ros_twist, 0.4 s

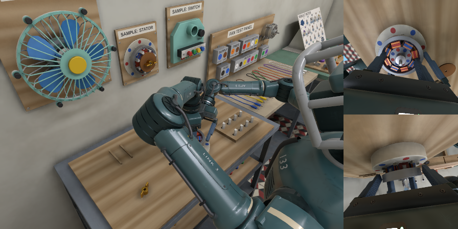R 473 -35 70, -26 78 -57, -95 -31 1, 110. L 464 0 86, 0 0 -100, 87 -50 0, 76. Base. Camera 39 463 642, 60 -54 -59, -67 -74 -1

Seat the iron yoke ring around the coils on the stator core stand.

right_twist: {linear: {x: -0.003, y: 0.007, z: 0.002}, angular: {x: 0.00, y: 0.00, z: 0.00}}
right_gripper: {position: 0.110}
left_twist: {linear: {x: 0.000, y: 0.000, z: 0.000}, angular: {x: 0.00, y: 0.00, z: 0.00}}
left_gripper: {position: 0.078}
cmd_vel: {linear: {x: 0.000, y: 0.000}, angular: {z: 0.000}}
